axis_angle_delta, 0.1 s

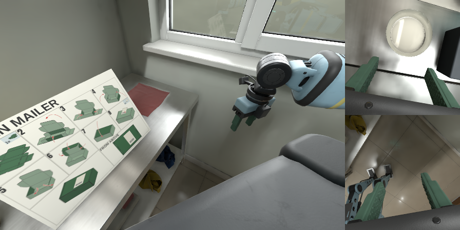R 346 -386 1024, 0 1 -100, 0 -100 -1, 60. L 331 492 1034, 17 -25 -95, -81 -59 1, 76. Base. Head -22 45. Camera 145 -31 1394, 65 -27 -71, -38 -93 0

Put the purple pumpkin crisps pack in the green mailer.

right position: 0.0 0.0 0.0
left position: 5.2 -0.3 0.0; rotation: -0.10 -0.99 0.06 0.2
base: 0.0 0.0 0.0
